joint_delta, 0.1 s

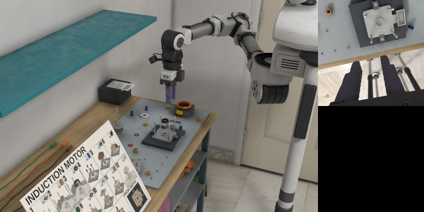R joints 62 108 -75 129 114 -90 70, 587 43 1037, 0 0 -100, -1 -100 0, 30. Torso joints 646. Base. Camera 102 1380 1733, 33 -83 -46, -93 -38 2

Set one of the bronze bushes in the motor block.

R425483422468439539524500 B500500500
